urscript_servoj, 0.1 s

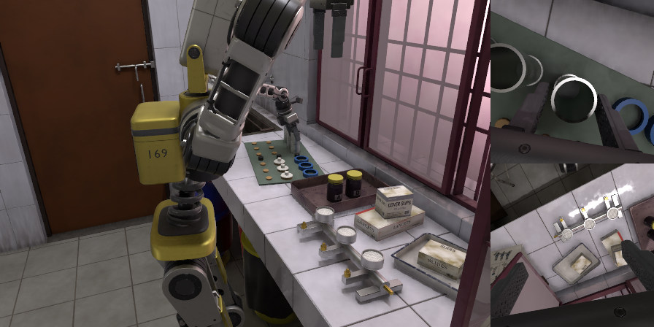R joints 160 31 -110 83 -33 115 -125, 303 -157 1396, 0 0 -100, 0 100 0, 110. L joints 75 78 -96 55 -75 52 -15, 438 656 912, 34 7 -94, 22 -98 1, 54. Torso joints 466. Base. Camera 40 -963 1506, 10 91 -40, 99 -12 -4
servoj([2.7913, 0.5346, -1.9266, 1.4477, -0.5701, 2.0104, -2.1879]) # right
rq_move(0) # right
servoj([1.3048, 1.3657, -1.6698, 0.9614, -1.3054, 0.9063, -0.2586]) # left
rq_move(129) # left
set_torso([0.466])
set_base([0.000, 0.000, 0.0000])

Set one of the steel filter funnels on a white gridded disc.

rq_move(178) # left
set_base([0.000, 0.000, 0.0001])
